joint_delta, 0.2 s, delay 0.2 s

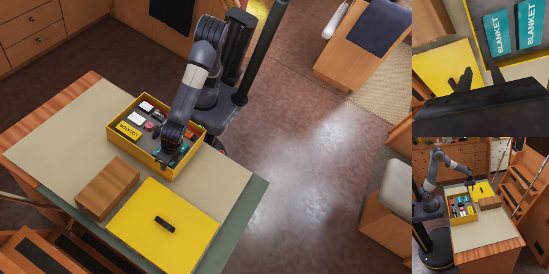R joints -13 34 93 0 54 103, 478 95 160, 0 0 -100, -100 -1 0, 40. Torso joints 553. Base. Camera 985 354 1191, -56 -16 -81, -52 83 19

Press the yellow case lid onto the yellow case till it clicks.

R458614307501577541498 B500500500
